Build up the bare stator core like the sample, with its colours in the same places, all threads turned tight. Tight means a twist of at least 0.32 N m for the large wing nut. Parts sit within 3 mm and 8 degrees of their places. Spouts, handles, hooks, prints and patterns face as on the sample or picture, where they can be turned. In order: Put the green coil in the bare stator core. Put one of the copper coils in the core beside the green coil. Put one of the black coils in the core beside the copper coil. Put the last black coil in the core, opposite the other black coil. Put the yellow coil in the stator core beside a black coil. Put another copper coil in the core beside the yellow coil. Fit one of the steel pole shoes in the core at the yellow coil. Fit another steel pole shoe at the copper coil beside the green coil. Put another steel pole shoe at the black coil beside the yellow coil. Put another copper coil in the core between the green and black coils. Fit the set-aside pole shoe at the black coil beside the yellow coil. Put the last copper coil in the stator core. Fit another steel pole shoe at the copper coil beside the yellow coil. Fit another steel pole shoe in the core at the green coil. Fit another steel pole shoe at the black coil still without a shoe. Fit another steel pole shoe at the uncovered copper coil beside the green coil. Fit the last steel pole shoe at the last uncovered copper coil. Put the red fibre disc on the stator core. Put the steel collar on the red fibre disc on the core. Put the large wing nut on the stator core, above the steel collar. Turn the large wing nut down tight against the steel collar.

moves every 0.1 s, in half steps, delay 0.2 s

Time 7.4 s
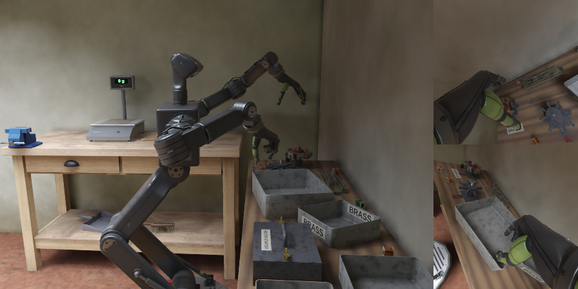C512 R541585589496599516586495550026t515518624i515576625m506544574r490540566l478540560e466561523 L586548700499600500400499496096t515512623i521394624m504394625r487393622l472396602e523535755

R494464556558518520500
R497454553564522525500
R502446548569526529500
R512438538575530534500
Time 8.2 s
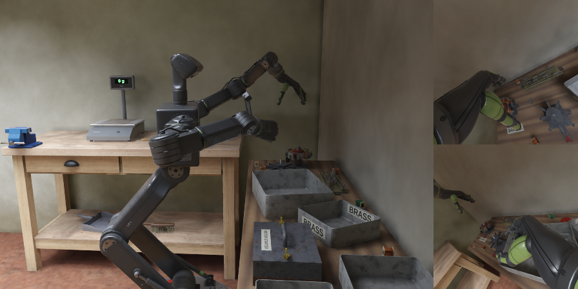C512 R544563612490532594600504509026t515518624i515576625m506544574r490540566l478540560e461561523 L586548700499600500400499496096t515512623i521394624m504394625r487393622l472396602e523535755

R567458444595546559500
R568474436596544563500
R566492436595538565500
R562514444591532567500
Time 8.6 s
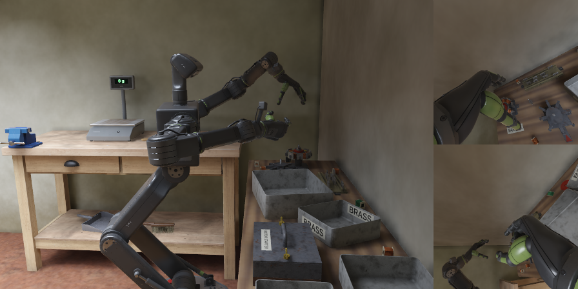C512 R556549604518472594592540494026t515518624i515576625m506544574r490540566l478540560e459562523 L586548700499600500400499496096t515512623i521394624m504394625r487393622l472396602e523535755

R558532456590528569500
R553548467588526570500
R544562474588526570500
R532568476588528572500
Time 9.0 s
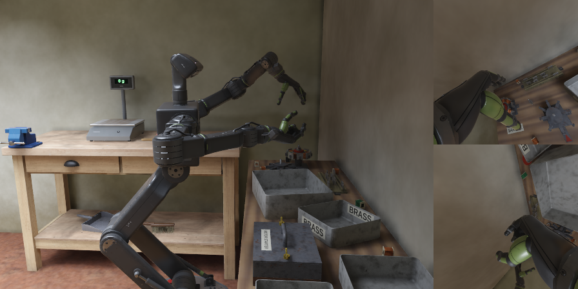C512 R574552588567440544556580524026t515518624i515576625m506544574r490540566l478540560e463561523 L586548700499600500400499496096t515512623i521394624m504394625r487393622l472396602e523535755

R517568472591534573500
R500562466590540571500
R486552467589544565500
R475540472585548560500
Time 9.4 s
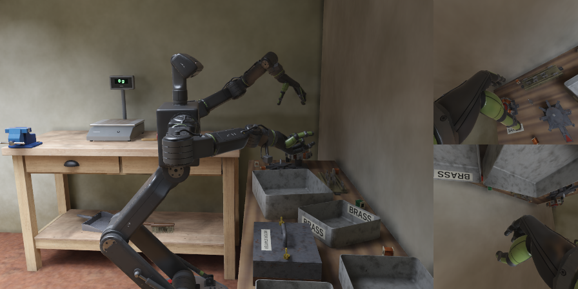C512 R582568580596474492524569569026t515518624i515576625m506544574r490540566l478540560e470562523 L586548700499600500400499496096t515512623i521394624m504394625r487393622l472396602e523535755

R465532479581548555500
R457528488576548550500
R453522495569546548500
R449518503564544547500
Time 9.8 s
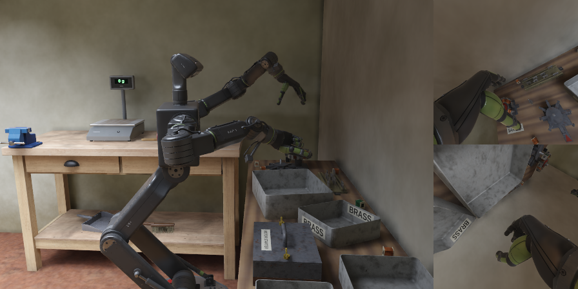C512 R576580573586533462530527591026t515518624i515576625m506544574r490540566l478540560e470561523 L586548700499600500400499496096t515512623i521394624m504394625r487393622l472396602e523535755

R447514510559542545500
R444508517553538543500
R445504519546536541500
R449502517541534538500
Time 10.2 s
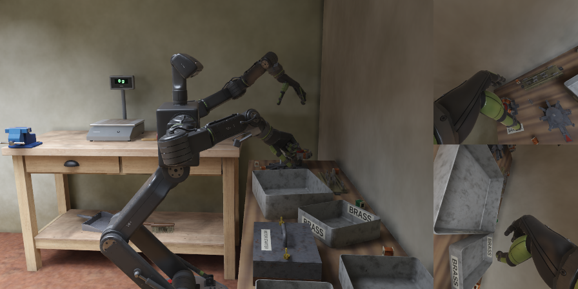C512 R564586574554577466554499584026t515518624i515576625m506544574r490540566l478540560e468561523 L586548700499600500400499496096t515512623i521394624m504394625r487393622l472396602e523535755

R451498519536530535500
R455494518531526533500
R459492516525524528500
R465494517520520523500
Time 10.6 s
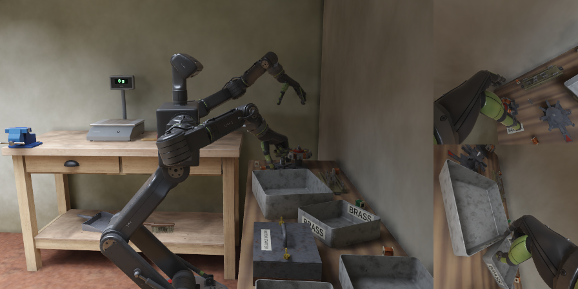C512 R552587578523596484574494567026t515518624i515576625m506544574r490540566l478540560e467560523 L586548700499600500400499496096t515512623i521394624m504394625r487393622l472396602e523535755

R471494515516516520500
R476494511513512517500
R481494508510508512500
R487494506504504507500
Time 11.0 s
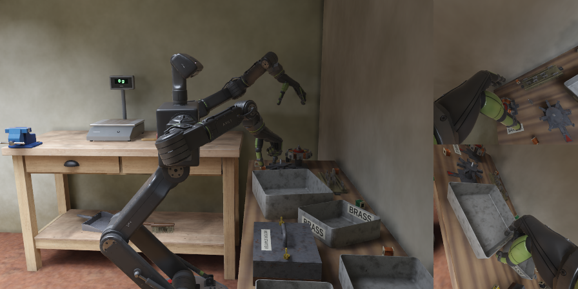C512 R544586582504600497583498556026t515518624i515576625m506544574r490540566l478540560e467560523 L586548700499600500400499496096t515512623i521394624m504394625r487393622l472396602e523535755

hold
R499498502500500500500
hold
hold
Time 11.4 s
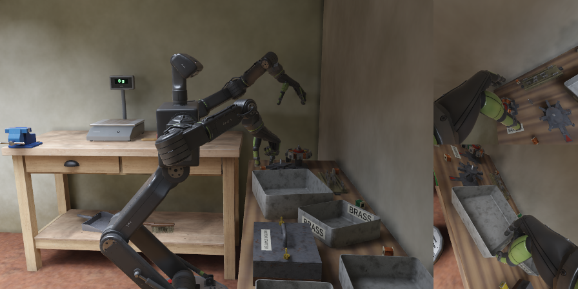C512 R542586582500600500585500553026t515518624i515576625m506544574r490540566l478540560e467560523 L586548700499600500400499496096t515512623i521394624m504394625r487393622l472396602e523535755

R505486503498500499500t499502500i500498500
R521476506497502497500t499505500i500496500
R554474513494504495500t500505500i500496500
R583482519490504495500i501496500e598498514
R599494523490504495500t502514497i502486497m500500498r500500498l501500498e602494521 Le500498500
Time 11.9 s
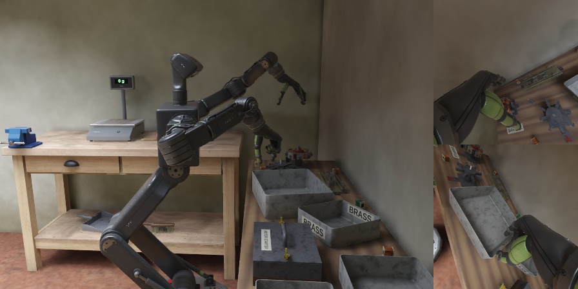C512 R544584583500600499585500553025t515519624i515575625m506544574r490540566l478540560e470560523 L586548700499600500400499496096t515512623i521394624m504394625r487393622l472396602e523535755

R601502522489504493500t500504499i500496499m500500501r500501500l501500500
R601508522489504493500t500497501i499503501m500500501r500500501
R599514523489502493500r500500501
R598518521489502493500
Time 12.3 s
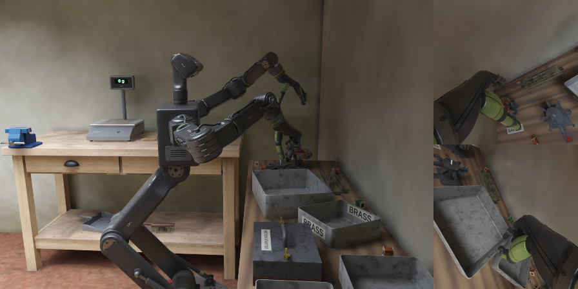C512 R565582586504600493586500550008t516530623i516564624m506543573r490540565l479540559e492560527 L586549700499600500400499496096t515512623i521394624m504394625r487393622l472396602e523535755

R598522521489504493500e574500545
R598528521489504493500e571502548
R598530521489504493500e565506549
R596536519489502493500e565508556
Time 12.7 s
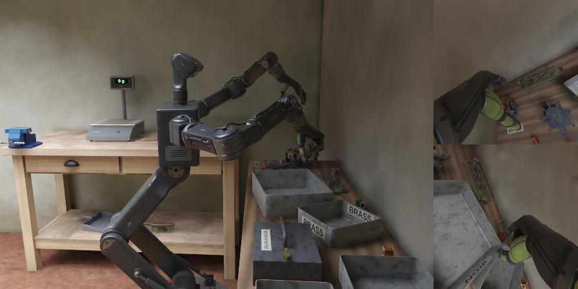C512 R587586591507599485588501548018t515524625i515570626m506544574r490540566l479540560e510560536 L586548700499600500400499496096t515512623i521394624m504394625r487393622l472396602e523535755

R596542519491502492500e559512557
R591548519491504492500
R587552518489504493500
R582560515490502495500
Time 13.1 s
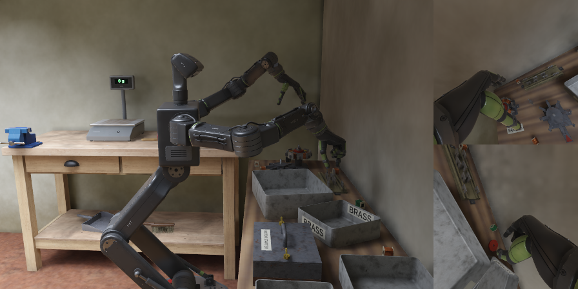C512 R609594595510597478589501546018t515523625i515570626m506544574r490540566l479540560e524562548 L586548700499600500400499496096t515512623i521394624m504394625r487393622l472396602e523535755

R575570513492502494500
R562578511494502493500
R544582508494502495500
R524566503
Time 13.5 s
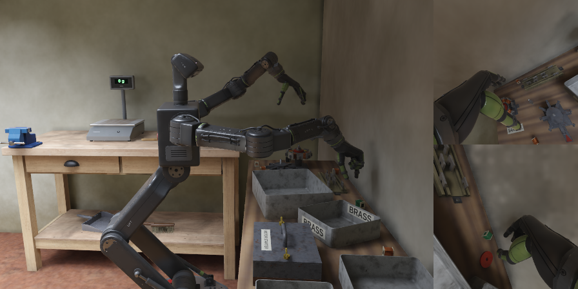C512 R628607598513595472590501543018t515523625i515570626m506544574r490540566l479540560e535566563 L586548700499600500400499496096t515512623i521394624m504394625r487393622l472396602e523535755

R508544500497500497500
R499520498
R498506499
hold
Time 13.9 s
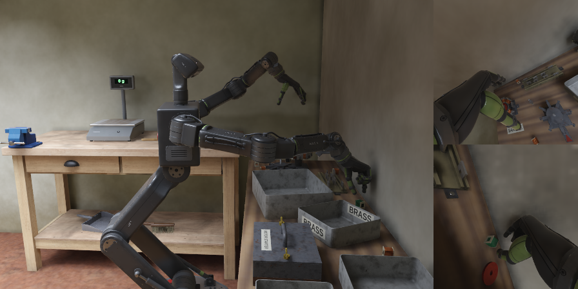C512 R635621599514594469591501542018t515523625i515570626m506544574r490540566l479540560e538573570 L586548700499600500400499496096t515512623i521394624m504394625r487393622l472396602e523535755

hold
R499510504502498499500
R500520508504498499500
R498530507504498499500e502514508
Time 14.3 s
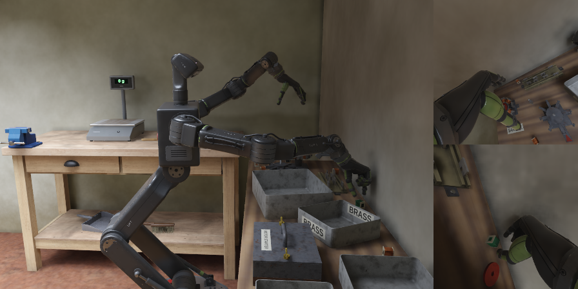C512 R635623599515594469591500542018t515523625i515570626m506544574r490540566l479540560e538574570 L586548700499600500400499496096t515512623i521394624m504394625r487393622l472396602e523535755

R498532507503498497500e502512506
R499528502
R498518501
R496510501
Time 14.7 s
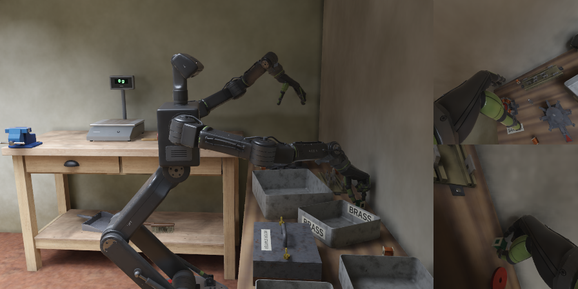C512 R635629601516594471590498544018t515523625i515570626m506544574r490540566l479540560e538576571 L586548700499600500400499496096t515512623i521394624m504394625r487393622l472396602e523535755

hold
hold
Rt500507500i500495500
hold
Rt500507500i500494500
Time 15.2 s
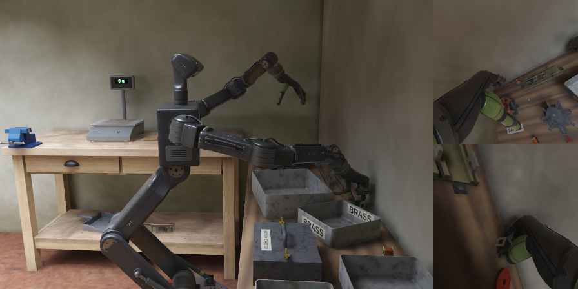C512 R636632601516594471590498544018t515523625i515570626m506544574r490540566l479540560e537578571 L586548700499600500400499496096t515512623i521394624m504394625r487393622l472396602e523535755

Rt500506500i500494500
Rt500504499i500495499
Rt501512496i502488496m500500498r500500498l500500498
Rt501520493i503481493m500500497r500500497
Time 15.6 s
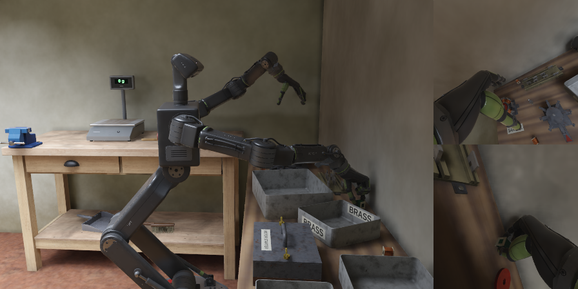C512 R636632601516594471590498544010t515530625i515566626m506543574r490540566l479540560e537578571 L586548700499600500400499496096t515512623i521394624m504394625r487393622l472396602e523535755

Rt502522492i503480493m500500497r500500497l500500497
Rt502523492i503479493m500500497r500500497
Rt502522492m500500497r500500497l501500498
Ri504479492m500500497r500500497l501501498
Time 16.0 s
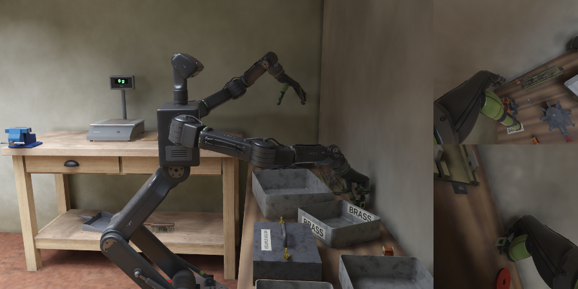C512 R636632601516594471590498544008t515531624i515564625m506544572r490540563l479540557e537578571 L586548700499600500400499496096t515512623i521394624m504394625r487393622l472396602e523535755

Rm500500497r500500497l500501498
hold
R498494501m500500497r500501497l500500498
R498482501
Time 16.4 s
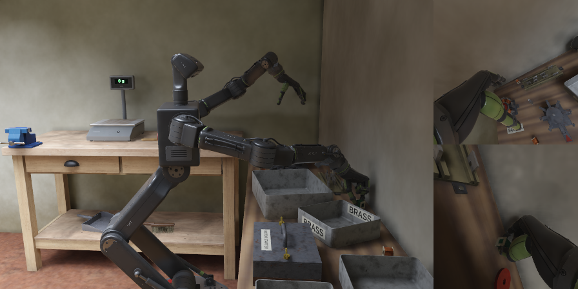C512 R636632601516594471590498544007t515532624i516564625m506544568r490540560l479540555e537578571 L586548700499600500400499496096t515512623i521394624m504394625r487393622l472396602e523535755

R495466504m500500497l500501498
R483444513500494500500
R471426528501490502500m500501498r499501499l500501499
R454424543502486501500
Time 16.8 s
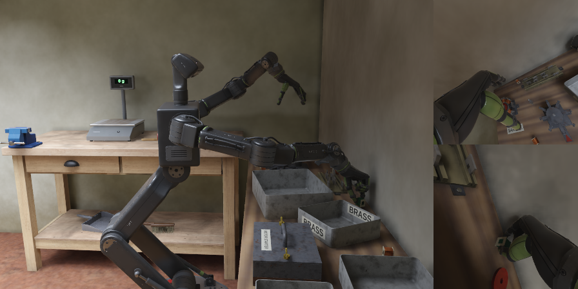C512 R635629601516594471590498544007t515532624i516564625m506544565r490541557l479541552e537576571 L586548700499600500400499496096t515512623i521394624m504394625r487393622l472396602e523535755

R440434558502482501500
R432448564502482501500r500502499e491476478
R431454569502482501500
R427464570501480504500
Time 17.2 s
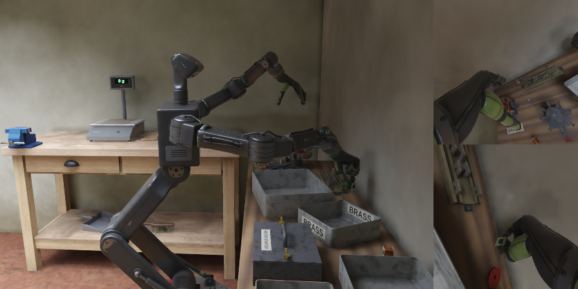C512 R626614610519595474585498553008t515532624i516564625m506545563r490542556l478542551e535571564 L586548700499600500400499496096t515512623i521394624m504394625r487393622l472396602e523535755

R426468574501480504500
R424472575502480501500
R424476575502480501500
R424480573503482503500
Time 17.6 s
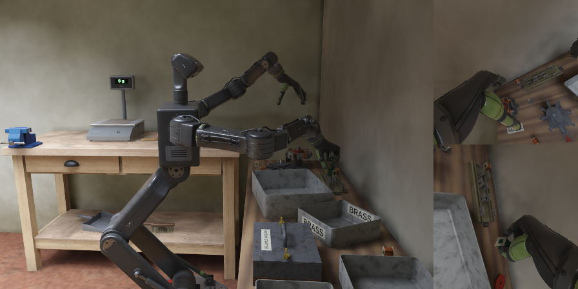C512 R611606626521595478576498565008t515532624i516564625m506545563r490543556l478542551e534567562 L586548700499600500400499496096t515512623i521394624m504394625r487393622l472396602e523535755

R424482575503480503500t503521492e509490516
R424484575501480504500e513488523
R424488575501480502500e514494527
R422496575501480504500e516502531
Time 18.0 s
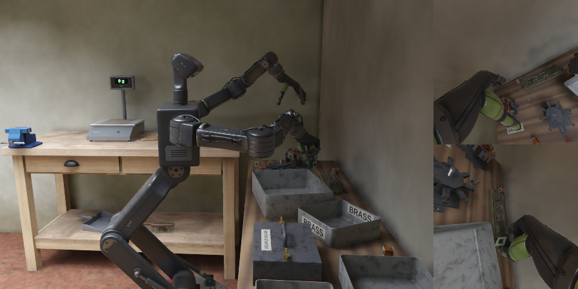C512 R595602642523596483565498576008t515532624i516564625m506545563r490543556l478542551e535566564 L586548700499600500400499496096t515512623i521394624m504394625r487393622l472396602e523534755

R424492575502480501500e517494537
R424500575501480504500 L498500499
R424500575501480504500
R424504575502480501500
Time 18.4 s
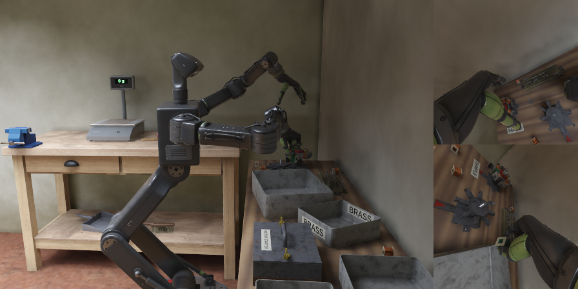C512 R578600659524596487553498585008t516531624i516564625m506545563r490543556l478542551e539564570 L586548700499600500400499496096t515512623i521394624m504394625r487393622l472396602e523535755

R426514572502480501500
R428522572501480504500
R429530569501480504500
R440546558502480501500
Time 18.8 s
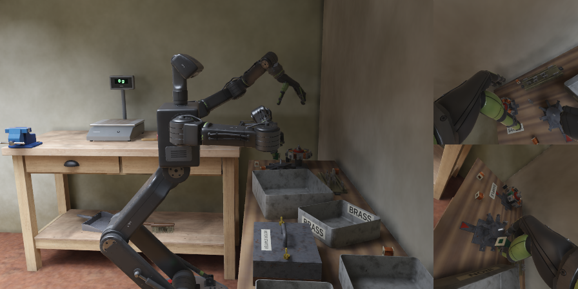C512 R564602674524597491541498591008t516531624i516564625m506545563r490543556l478542551e543566582 L586548700499600500400499496096t515512623i521394624m504394625r487393622l472396602e523535755

R454558543502484501500
R475554520501490502500
R490540503
R498520499e498508501
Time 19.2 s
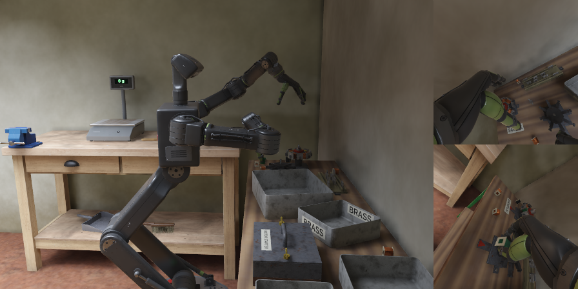C512 R549612690523597495526498596008t516531624i516564625m506545563r490543556l478542551e544572593 L586548700499600500400499496096t515512623i521394624m504394625r487393622l472396602e523535755

hold
R499496498t503521493
hold
hold
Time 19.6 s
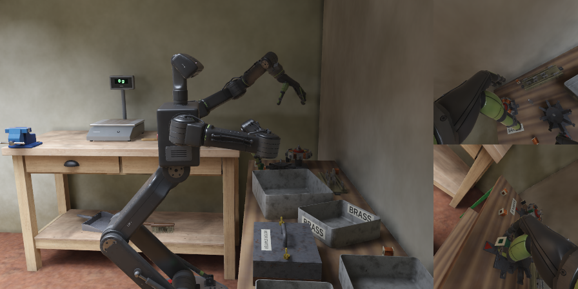C512 R548618690523597495525499597008t516531624i516564625m506545563r490543556l478542551e544575593 L586548700499600500400499496096t515512623i521394624m504394625r487393622l472396602e523535755

hold
R499498496
hold
R499498496
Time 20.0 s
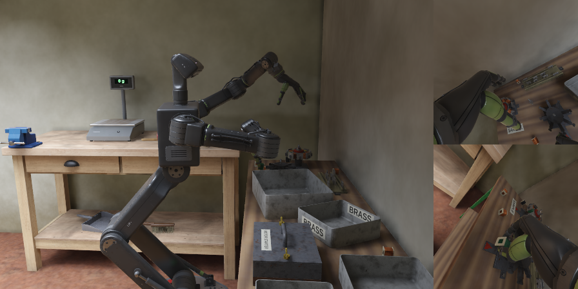C512 R548618690522597496525499597008t516531624i516564625m506545563r490543556l478542551e544575593 L586548700499600500400499496096t515512623i521394624m504394625r487393622l472396602e523535755

hold
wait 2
R503496497
R508494498501498498500
R508494498
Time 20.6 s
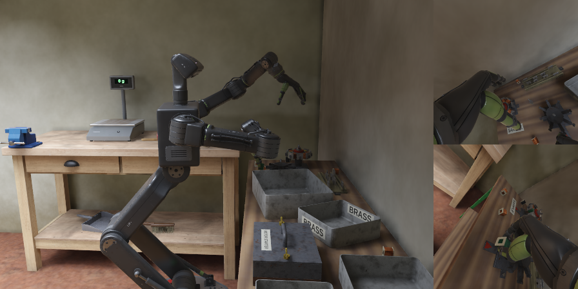C512 R548618690523597496525499597008t516531624i516564625m506545563r490543556l478542551e544575593 L586548700499600500400499496096t515512623i521394624m504394625r487393622l472396602e523535755

R505498496
R505500494
R502504491
R500502492500490492500
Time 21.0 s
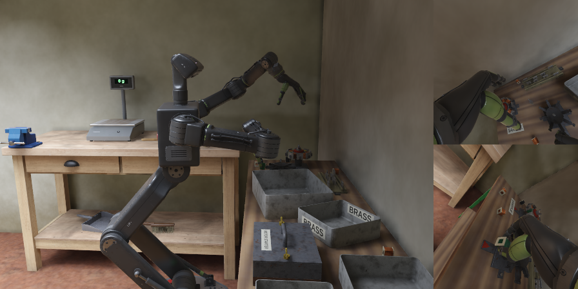C512 R550617690524597496524498597008t516531624i516564625m506545563r490543556l478542551e544575592 L586548700499600500400499496096t515512623i521394624m504394625r487393622l472396602e523535755

R500500492499482484500
R503500491499480482500
R506500492499482482500
R506500498498490488500
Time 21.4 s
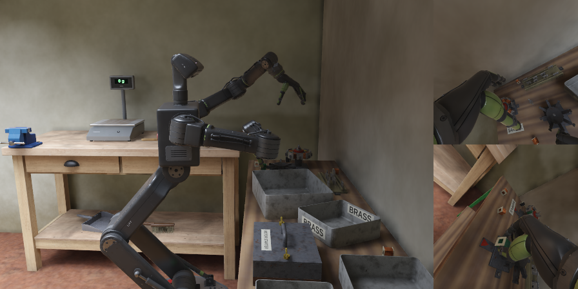C512 R551618689530595498517497598008t516531624i516564625m506545563r490543556l478542551e543575590 L586548700499600500400499496096t515512623i521394624m504394625r487393622l472396602e523535755

R505500503
R504498501500504500500
R505496496500508500500
R511498495500502500500
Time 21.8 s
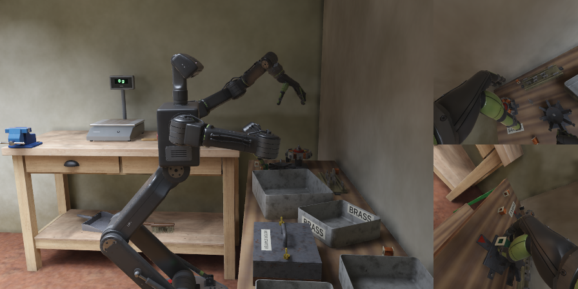C512 R553619688538592500509497600008t516531624i516564625m506545563r490543556l478542551e543575589 L586548700499600500400499496096t515512623i521394624m504394625r487393622l472396602e523535755

R518498497500496500500
R520498496
R520498496
R511498497
